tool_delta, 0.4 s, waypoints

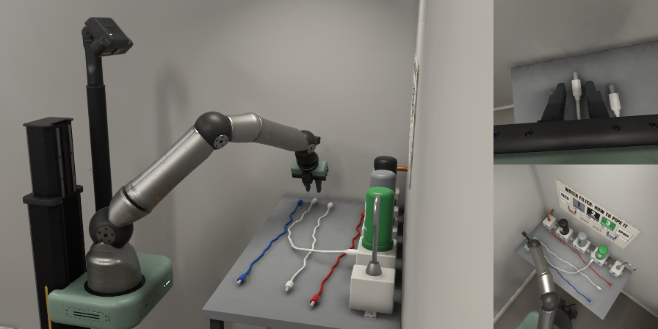R 221 534 1781, 22 81 55, 93 0 -37, 26. Base. Camera 593, 0 25 97, 100 0 0

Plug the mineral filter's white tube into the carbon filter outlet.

R481500539501500499500 B500500500
